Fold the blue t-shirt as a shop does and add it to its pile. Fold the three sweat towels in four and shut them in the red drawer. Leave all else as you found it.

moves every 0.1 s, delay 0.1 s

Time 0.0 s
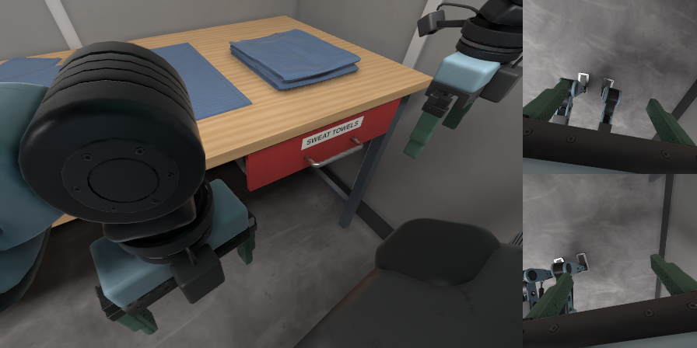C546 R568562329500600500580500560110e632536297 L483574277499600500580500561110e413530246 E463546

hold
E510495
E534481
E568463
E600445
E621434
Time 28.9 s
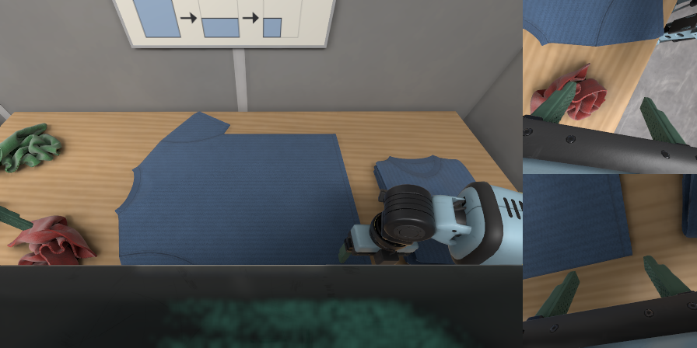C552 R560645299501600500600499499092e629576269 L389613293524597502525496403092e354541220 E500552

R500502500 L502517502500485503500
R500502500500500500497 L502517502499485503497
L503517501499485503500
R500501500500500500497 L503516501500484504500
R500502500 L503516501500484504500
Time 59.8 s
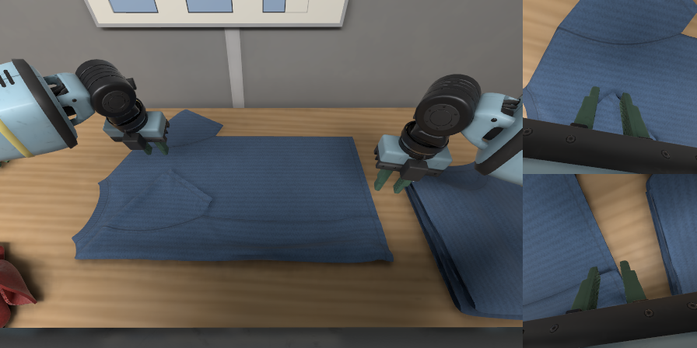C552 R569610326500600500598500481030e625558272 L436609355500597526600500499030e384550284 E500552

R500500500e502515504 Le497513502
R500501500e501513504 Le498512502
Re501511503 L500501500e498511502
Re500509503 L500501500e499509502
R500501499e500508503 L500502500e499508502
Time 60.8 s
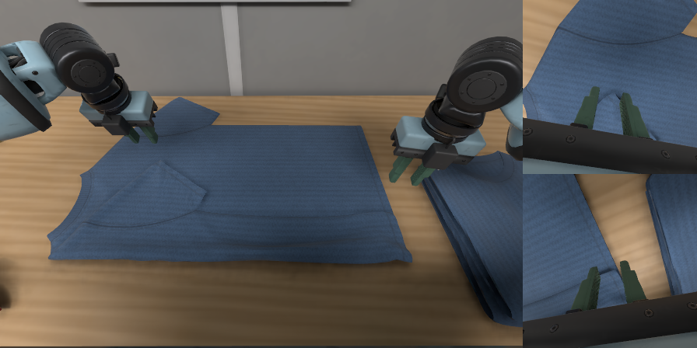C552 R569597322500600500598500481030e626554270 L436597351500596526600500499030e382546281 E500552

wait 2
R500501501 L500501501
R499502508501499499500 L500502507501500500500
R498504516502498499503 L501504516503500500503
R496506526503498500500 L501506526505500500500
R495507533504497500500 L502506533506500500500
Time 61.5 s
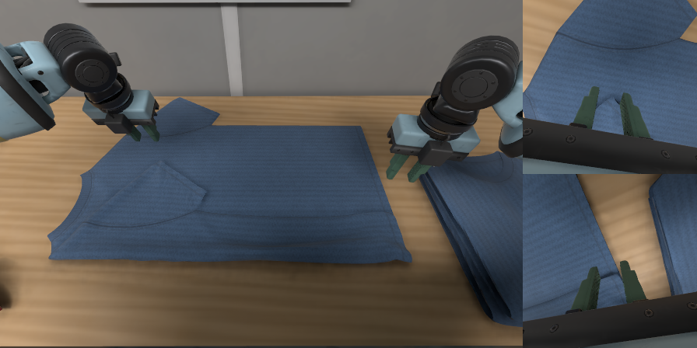C552 R569598326500600502599500483033e623554273 L436598356500596529600500499033e385547283 E500552

R494507537504497500500 L502506535507500500500
R494507537505497499500 L502506536507500500500
R494507537505496499500 L502507536507500500500e518503512
R495507537505496500504 L502507536507500500503e519501512
R495507537505497500500 L502506536508500500500
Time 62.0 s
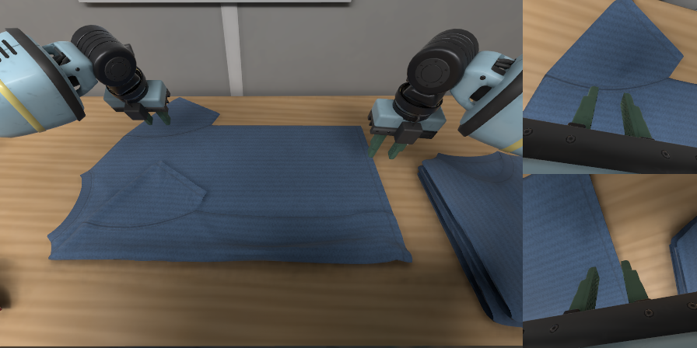C552 R566602346501600510599500489033e613556282 L438601375500592540600500499034e395549290 E500552

R495507537505497499504e479499515 L502506535508500500500
R494507537505497499500e479496514 L502506535508500500500
R494506537506497500500 L502506536507500500503
R494506537506497500500 L502506536507500500500
R495507536505497500500 L502506535507500500500
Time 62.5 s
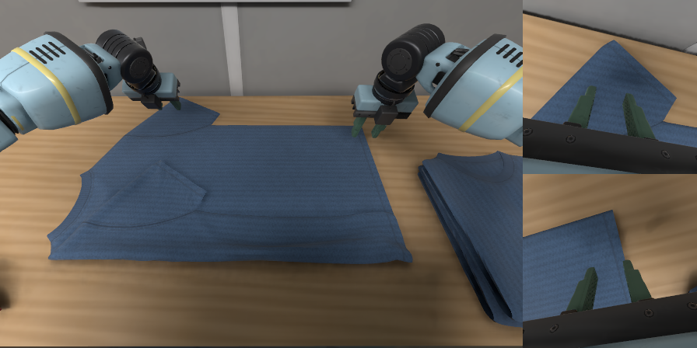C552 R563606366501598519600500495038e601556290 L439604394501586552600500499039e409553296 E500552

R495506529504497500503 L501505528506500500500
R496504521503498500500 L501503520505500500500
R498501511 L501501511
hold
hold
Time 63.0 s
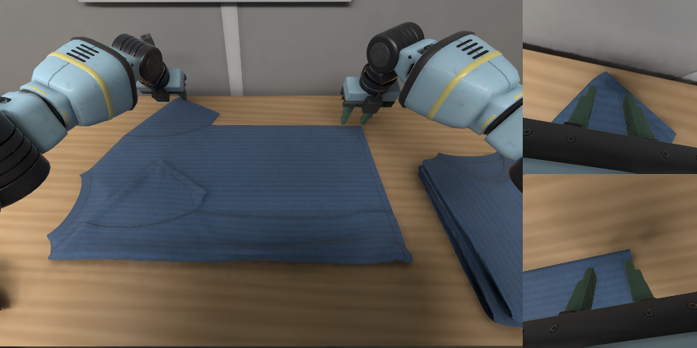C552 R562608377500597523600500499041e592556294 L439606405501581558600500499039e420554299 E500552

L499500500
R500501500 L499500501
R501505502 L499503504
R502509504 L500507507
R502511505 L500509508
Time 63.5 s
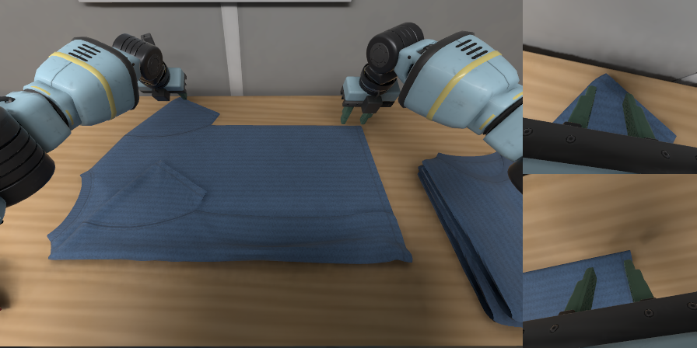C552 R562609378500597524600500499041e592556294 L439607406501581558600500499039e424555299 E500552

R501511504 L499509507
R501508502 L499508504
R501506501 L500507501
R500505501 L500506500
R499506500 L500506500
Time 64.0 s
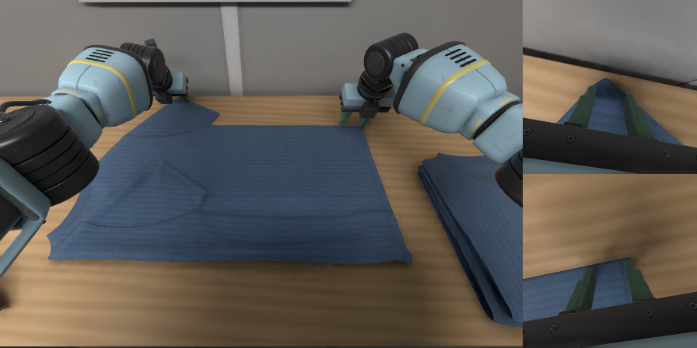C552 R563614380500597524600500499041e590558294 L439612408501581558600500499039e435556300 E500552

hold
R500502500500500500497
R500502500500500500496
hold
R500502500500500500503
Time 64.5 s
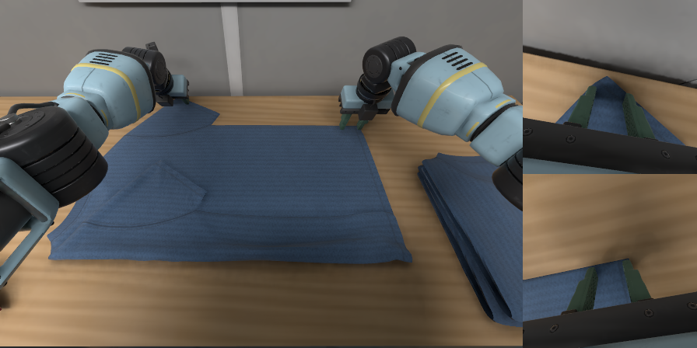C552 R562614380501597524600500499037e590558294 L439613408501581558600500499039e437556300 E500552

hold
hold
hold
R500503500 L500502500
R500504500 L500503500
L500503500
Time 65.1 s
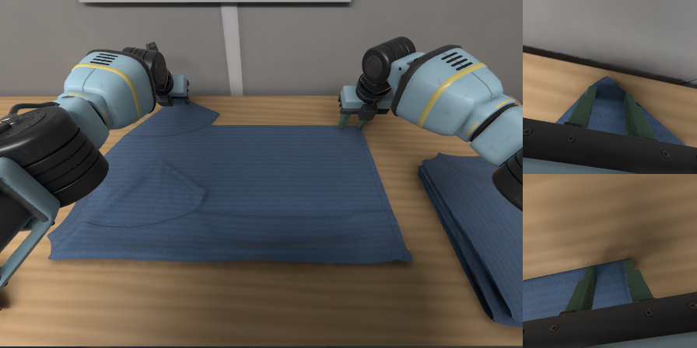C552 R562615380501597524600499499040e590559294 L439613408501581559600500499039e437556300 E500552

hold
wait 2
R500505500 L500504500
R500506500 L500505500
hold
hold
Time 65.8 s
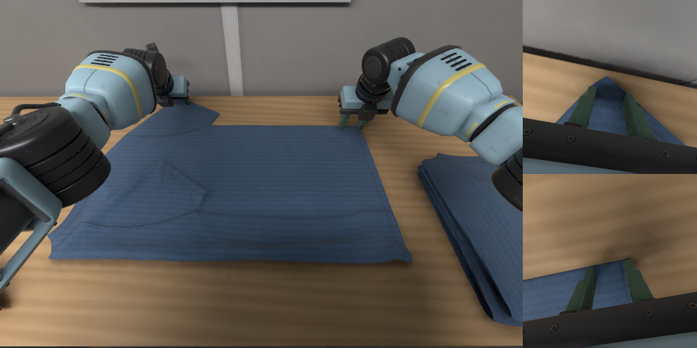C552 R562615380501597525600499499040e590559295 L439613409501581559600500499039e437556301 E500552

R500506500499500500494 L500505499499500500494
R499506500
R498506500499500501492 L500505500499500500490
hold
R498506500500500501493 L499505500499500500492
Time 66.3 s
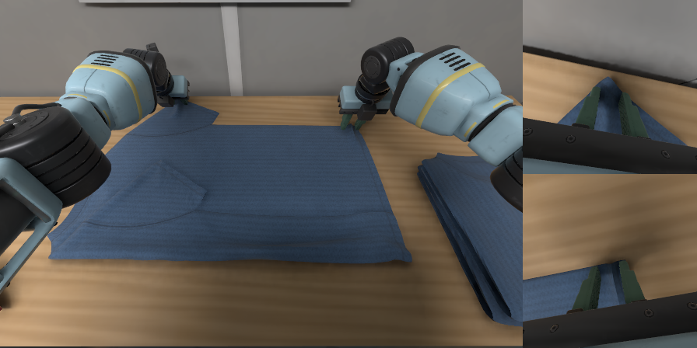C552 R562615380501597524600499499027e589559295 L439613409501581559600500499028e438556301 E500552

Le497501499
R498506500499500500493 L499505500499499501493
hold
R498505500499500500495 L500505500499500500495
R498505500
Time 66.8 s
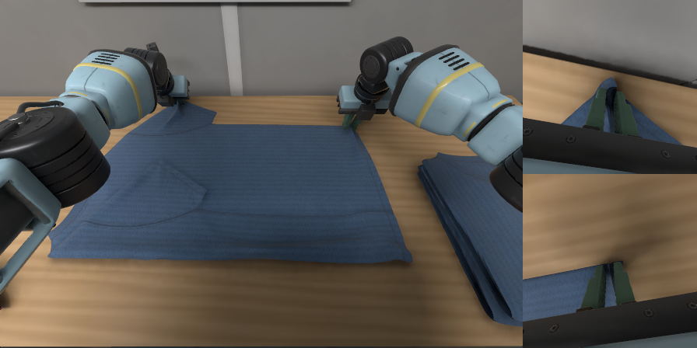C552 R561614380501597524600499499008e589559295 L439613409500581559600500499008e438556301 E500552

R497505500500500501495 L499505499499500500495
hold
R499505500
hold
hold
R499505500
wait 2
R499503499500500500500 L499501499500500500500e475504498
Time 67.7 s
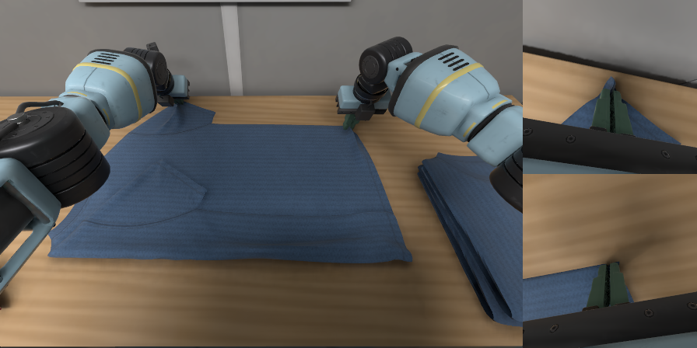C552 R561614380501597524600500499004e589559295 L439613409501581559600500499003e437556300 E500552

R499502498501500500500 L499498496e459504495
R499500497502500500500 L498494493e460501494
R500496494504500500500 L500487488e460496493
R501492493505500500500 L501481484501500499500e457492492
R500489493506500500500 L501477481502500499500
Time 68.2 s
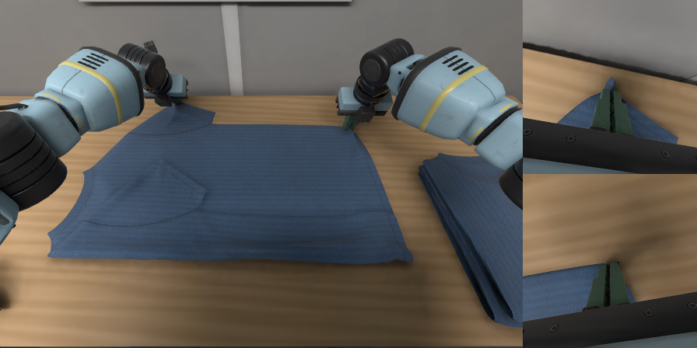C552 R560613377501595530600500499004e595559292 L439607403500580560600500499003e415555297 E500552

R500489493506500500500e518495492 L500476481502500500500
R500492493505500500500 L500476482502500500500
R501492493505500500500 L501475482502501500500
R501493492506500500500 L501477481502501500500
R500492491506500500500 L500476481503500499500
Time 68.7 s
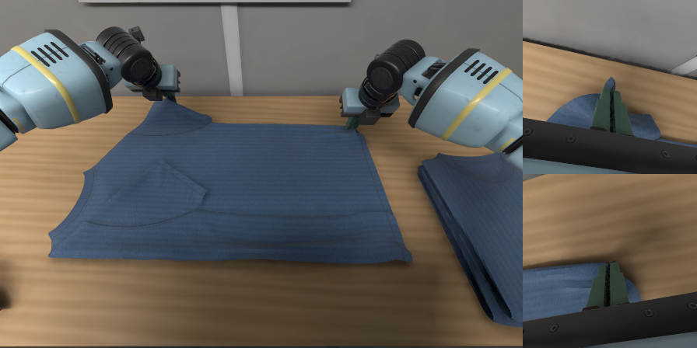C552 R560609374501592539600500499004e604559288 L439596394500578563600500499003e399550292 E500552

R500493490506500500500 L500478479504500499500
R500493489507500500500 L500482476505500500500
R500494488507500500500 L500484475505500500500
R500494488507500500500 L500485475505500500500
R500495488507500500500 L500487474505500500500e480495485
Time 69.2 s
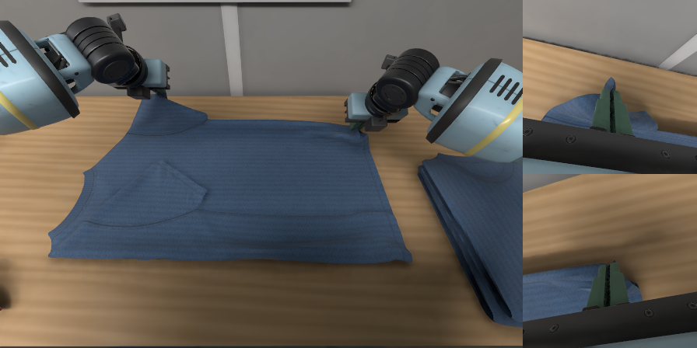C552 R560605368501586550600500499004e612559282 L439585382501572569600500499003e387548285 E500552

R500497487508500500500 L500490472504500500500e481495485
R500498486508500499500 L500492471504500500500e482497485
R500498486508500499500 L500494471504500500500
R500498487508500500500 L500497471504500500500
R500500487507500500500 L500500471504500500500
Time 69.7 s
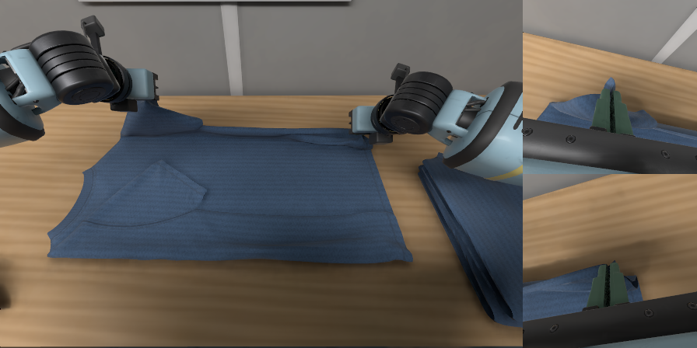C552 R560602361501578563600499499004e619561275 L439579366501566576600500499003e377546276 E500552

R500503487507500500500e510502489 L500503471504500500500
R501503487508500500500 L500505471503500500500
R500503487507500500500 L500508471502500500500
R500504488506500500500 L500510472
R501504489506500500500 L500512473
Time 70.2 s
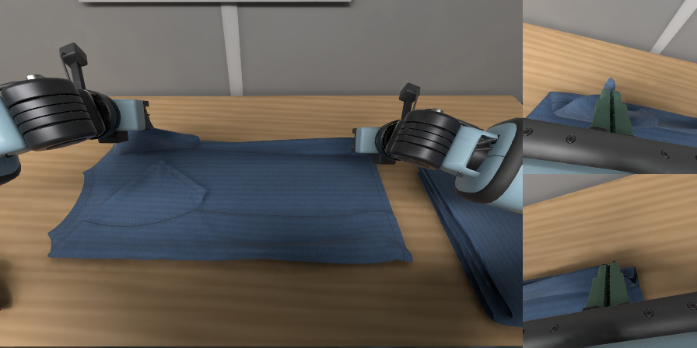C552 R560604354501568573600500499004e624564270 L438582350501561579600500499003e370549268 E500552

R501504490506500500500 L500514473500500500500e491502488
R500504491505500499500 L500517474
R500504492505500499500 L500518475
R500504492504500500500 L500520476499500500500
R500504492504500500500 L500521477
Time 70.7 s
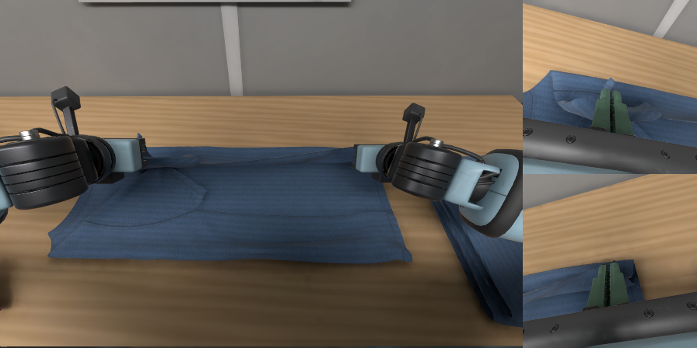C552 R560606349501561579600499499004e626566265 L438591336500561580600500499003e367553262 E500552

R500504493503500500500 L500522478498500500500
R500504494502500500500 L500523479497500500500
R500504494 L500520483497500500500
R500503495 L500515488497500500500
L500509493
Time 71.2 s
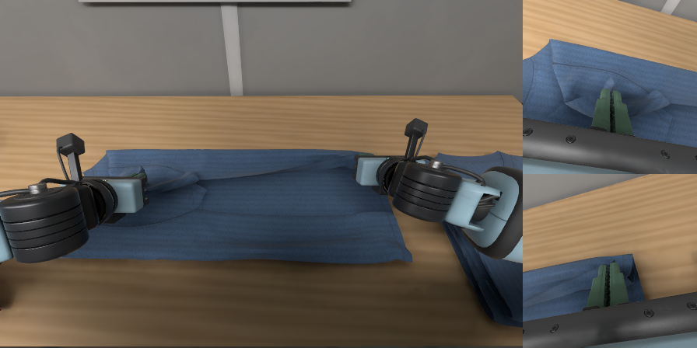C552 R560608345501558582600500499004e627568263 L438602326501564577600500499003e365557259 E500552

R500501500
hold
hold
hold
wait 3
R502500497499500500510 L500501498499500500510
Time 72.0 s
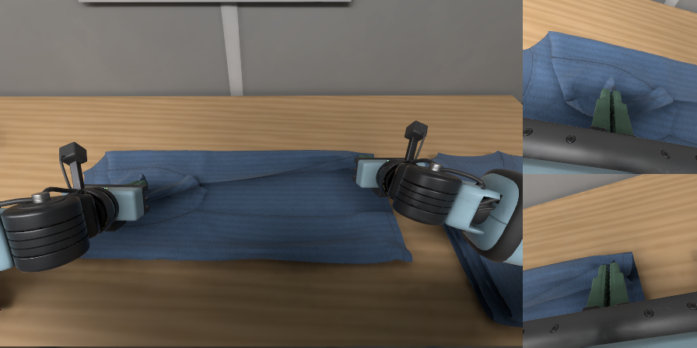C552 R560608345501558582600500499004e627568263 L438603324501565576600500499003e365557259 E500552

R503501495497500500500 L500501496497500500511
R503501494497500500500 L500501495496500500500
R503500494496500500511 L500501495496500500510
R504500493494500500500 L500500496495500500500
R505499493493500500511 L500499496493500500510e500492503
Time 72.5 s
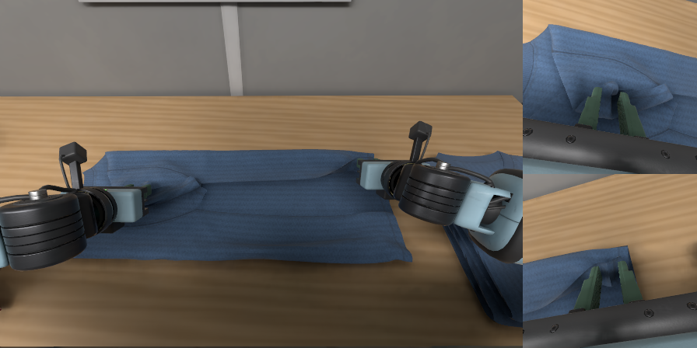C552 R562608341501565576600500499031e629566262 L438604322501571571600500499031e365556259 E500552

R505497493492500500500 L500498496492500500500e500490504
R504496494491500500500 L500497496492500500500
R501493497490497499500 L499495499490499500500
R499491500488494498496e499484508 L499492503489499500497
R497489502487492499500 L500490506488500500500
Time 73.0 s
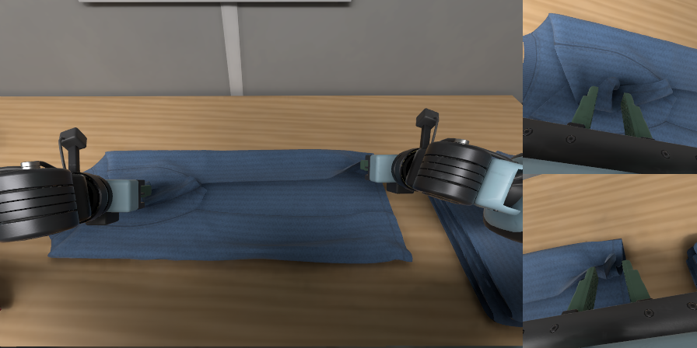C552 R563605339499576565600499504036e630561263 L438601321500581558600500500031e366551262 E500552

R496488503487492499494 L501491507488500500500
R495488503487492499500 L500492507489500500500
R495489503487492499497 L500492508489500500496
R495494504486491497500 L500496511488500500500
R494499505485490496497 L500500513487500500496
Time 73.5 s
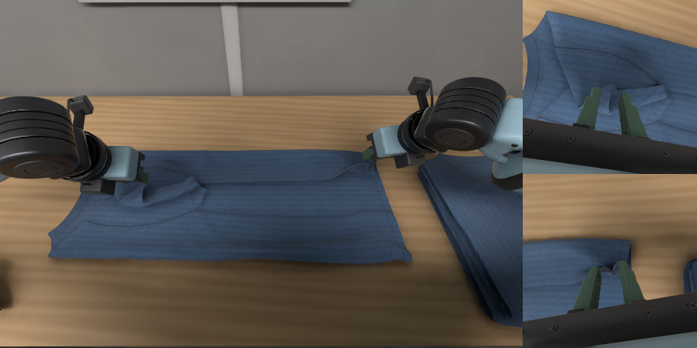C552 R561600341492590543598499519027e626555270 L438597326500592539600500499027e370548268 E500552

R493502505485489495500 L500503515487500500500
R493503505485489495496 L500503516487500500497
R494503506485488495500 L500504515487500500500
R495502506487489496500 L500504514488500500500
R496502503492494498500 L500502509493500501500
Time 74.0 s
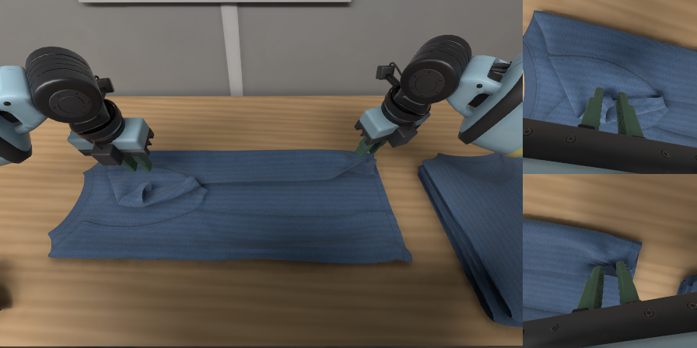C552 R557601344494599515592499540020e615553281 L438599334501599515600500499020e378547277 E500552

R498501501497498499500
L500500499500500500500
hold
R501501501500501500497 L500502501500500500497
R506507507499507500500 L499508504499500500497
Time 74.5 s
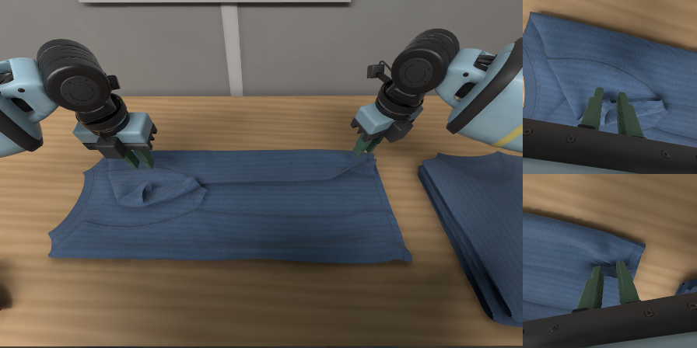C552 R557601344495599512591500541017e614553282 L438599334500599513600500499020e379547278 E500552

R511513512498514499497 L499516506497500500500e504502504
R512516515497518499500e492502506 L500520507497500500500
R511516514497516499500 L500518506497500500500
R507514509497510499500 L499515503497500500500
R504514503497504499500 L500512500498500500500
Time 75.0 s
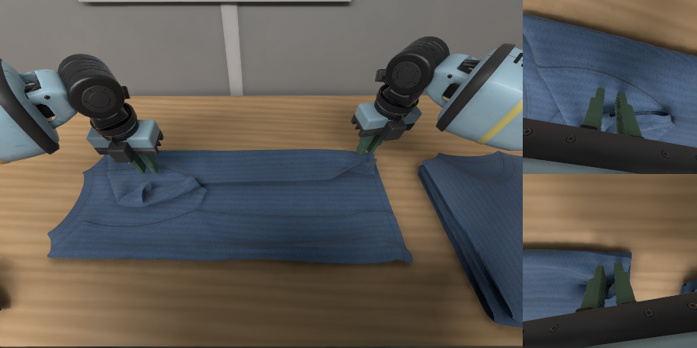C552 R562609350499600508599500517014e610554285 L438608337500600507600500499017e382550280 E500552

R502512500 L500510498498500500500
R501510497498500500500 L500509495498500500500
R501506493 L500506489498500500500
R502503489499500499500 L500503483499500500497
R503501487 L499500479499500500500
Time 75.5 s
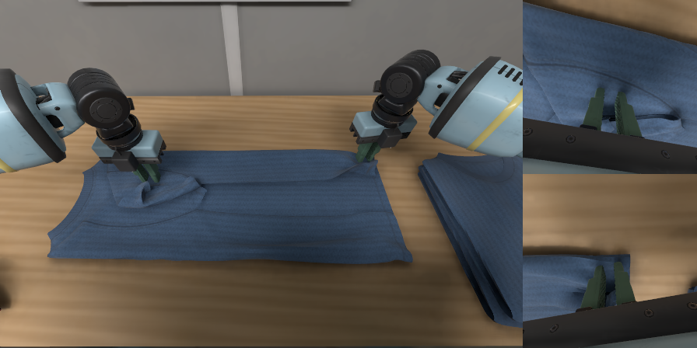C552 R563613347500600504599499516014e610557284 L438612332500600504600500499014e381552279 E500552

R502500486499500500500 L500500478
R502500486 L500500478499500500500
R502501486499500500500 L500500477
R502500486 L499500477499500500500
R502500486499500500500 L499500478498500500503
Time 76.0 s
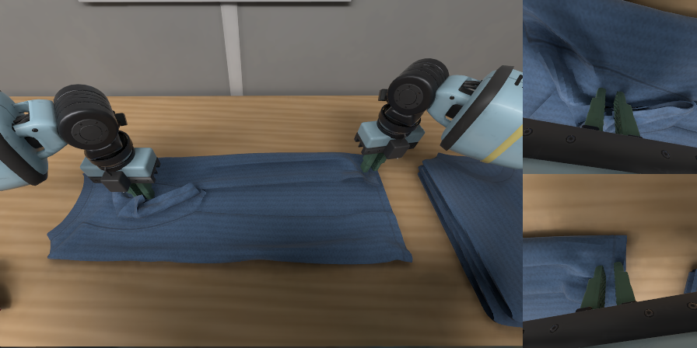C552 R564613340500600503599500516014e615557280 L438612321500600503600500499014e375552274 E500552

R502500486 L500500478
R502501486499500500500 L500500478
R502500485 L499500477499500500497e492496491
R502500485498500500500e507496494 L499500477
R502500486 L500500478499500500500
